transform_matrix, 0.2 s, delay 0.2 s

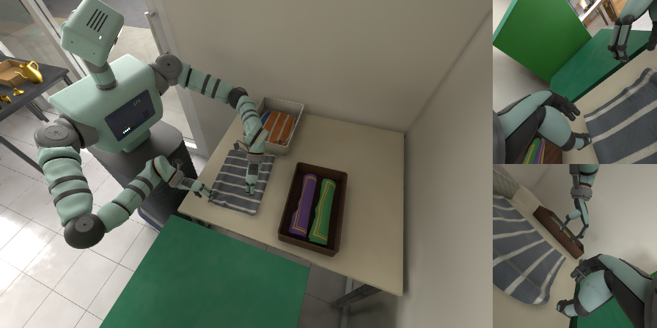R 457 -43 69, 32 7 -95, 92 20 33, 43, tips 12 12 104, 18 67 105, 4 67 105. L 598 72 94, 2 -4 -100, -45 89 -4, 34, tips 13 -16 104, 18 -63 105, 4 -62 105. Base. Camera 879 -287 838, -39 47 -79, 82 56 -7
right matrix: -0.208 0.925 0.319 0.457 0.978 0.195 0.070 -0.043 0.003 0.327 -0.945 0.069; gripper: 0.043; thumb: 0.012 0.012 0.104; index: 0.018 0.067 0.105; middle: 0.004 0.067 0.105
left matrix: -0.894 -0.447 0.017 0.598 -0.447 0.893 -0.039 0.072 0.002 -0.043 -0.999 0.094; gripper: 0.034; thumb: 0.013 -0.016 0.104; index: 0.018 -0.063 0.105; middle: 0.004 -0.062 0.105
base: 0.000 0.000 0.000

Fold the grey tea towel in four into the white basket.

right matrix: -0.208 0.903 0.375 0.448 0.978 0.191 0.083 -0.032 0.003 0.384 -0.923 0.049; thumb: 0.012 0.011 0.104
left matrix: -0.946 -0.323 0.013 0.613 -0.323 0.945 -0.038 0.053 0.000 -0.040 -0.999 0.071
